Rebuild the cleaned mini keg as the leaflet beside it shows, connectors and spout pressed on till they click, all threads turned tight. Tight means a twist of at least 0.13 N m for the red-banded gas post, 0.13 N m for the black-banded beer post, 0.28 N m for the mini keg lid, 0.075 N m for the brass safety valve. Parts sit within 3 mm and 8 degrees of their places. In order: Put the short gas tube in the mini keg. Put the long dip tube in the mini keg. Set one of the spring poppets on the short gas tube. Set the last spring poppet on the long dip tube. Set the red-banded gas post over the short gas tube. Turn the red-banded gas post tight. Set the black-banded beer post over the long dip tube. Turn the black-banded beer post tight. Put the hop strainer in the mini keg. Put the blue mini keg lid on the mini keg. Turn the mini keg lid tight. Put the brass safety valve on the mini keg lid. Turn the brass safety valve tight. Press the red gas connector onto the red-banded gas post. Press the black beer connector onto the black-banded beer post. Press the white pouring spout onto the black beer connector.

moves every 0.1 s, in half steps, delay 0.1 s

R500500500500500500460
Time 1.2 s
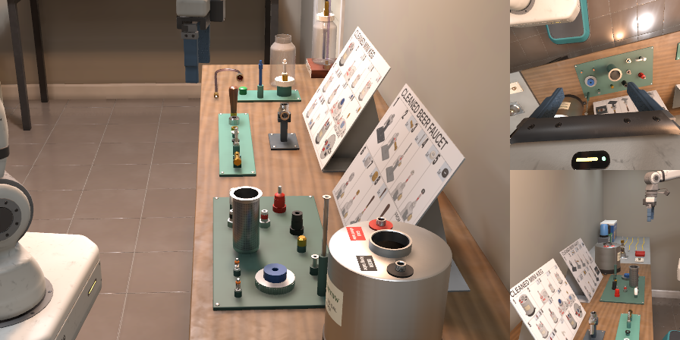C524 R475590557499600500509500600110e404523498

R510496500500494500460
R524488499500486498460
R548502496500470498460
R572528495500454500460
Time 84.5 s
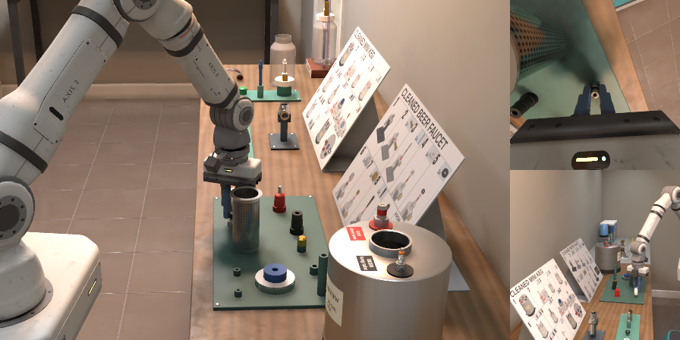C524 R487682600500600500405500533014e448554552

R500482500
R500474500
R498476500
R498484500
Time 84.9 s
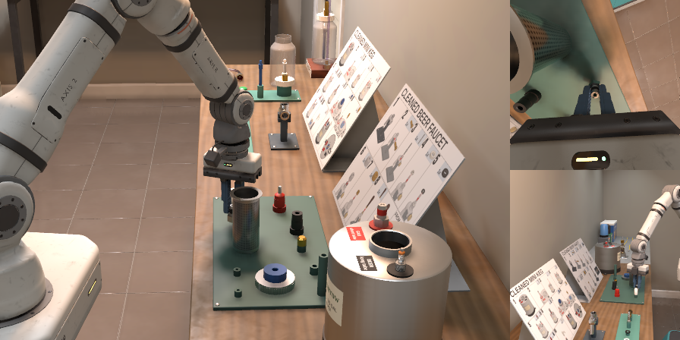C524 R487678600500600500405500533014e447553551

R500494500
hold
hold
hold
hold
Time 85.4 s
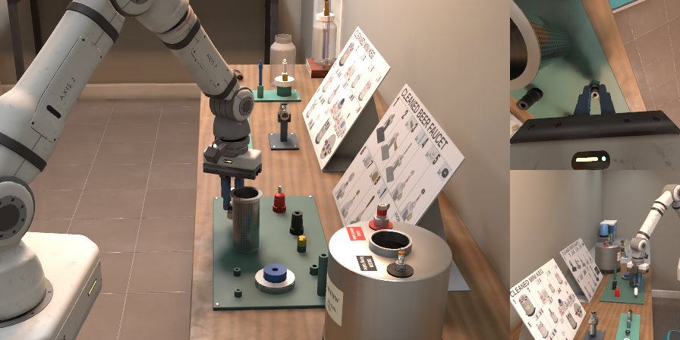C524 R487677600500600500405500533014e447552550

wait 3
R500472500
R500440500
R500414496
R504402492500498500500
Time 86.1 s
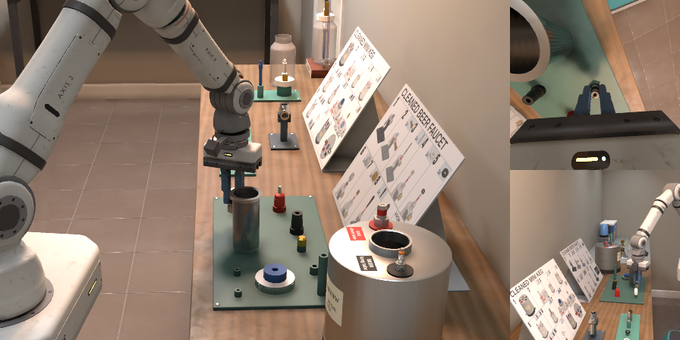C524 R487671600500600500405500533014e445549548

R515394473500492500500
R526390453500484500500
R537400430500478500500
R545414416500472500500
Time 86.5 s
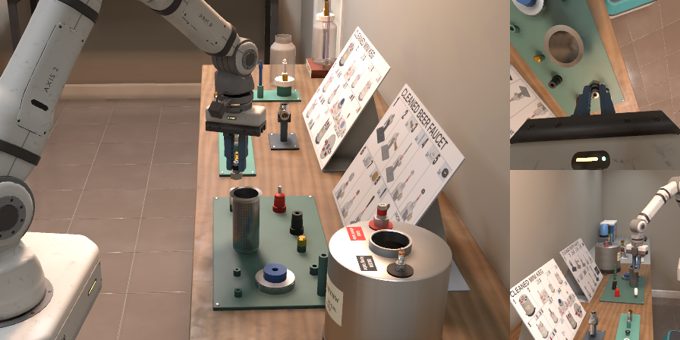C524 R490649595500600500404500527014e439540537

R550428406498468500500
R554438398498466498500
R558448396498466498500
R560456392498466500500
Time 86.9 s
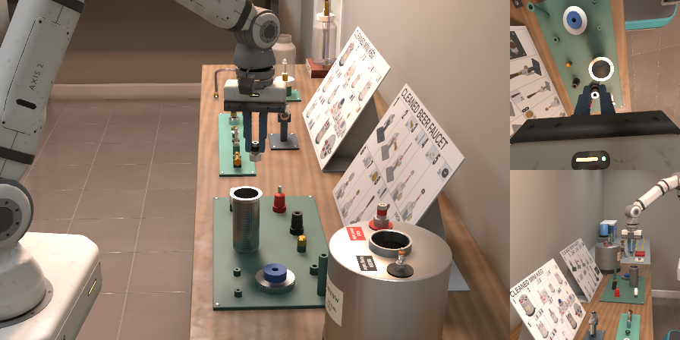C524 R500633576500600501400500505014e436533523

R560462392498466500500
R560468390498466500500
R562472388498466500500
R562476388498464498500
